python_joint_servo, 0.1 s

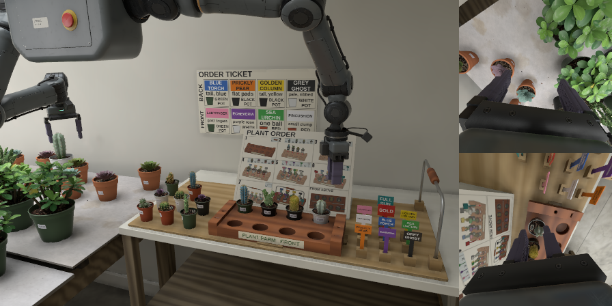R joints 47 84 -93 77 -45 5 -27, 280 -652 184, 0 0 -100, -93 -38 0, 32. L joints -35 6 9 138 37 -107 15, 215 345 272, 0 -1 -100, -82 58 -1, 94. Torso joints 711. Base. Camera -794 -740 567, 89 36 -27, 37 -93 -3
right.servo_j([0.825, 1.469, -1.622, 1.352, -0.778, 0.086, -0.465])
right.gripper.move(0.032)
left.servo_j([-0.603, 0.103, 0.155, 2.408, 0.638, -1.872, 0.269])
left.gripper.move(0.094)
torso.move(0.711)
base.move(0.000, 0.000, 0.000)

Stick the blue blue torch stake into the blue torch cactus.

right.servo_j([0.827, 1.448, -1.603, 1.272, -0.804, 0.123, -0.371])
right.gripper.move(0.024)
left.servo_j([-0.609, 0.101, 0.160, 2.409, 0.640, -1.871, 0.262])
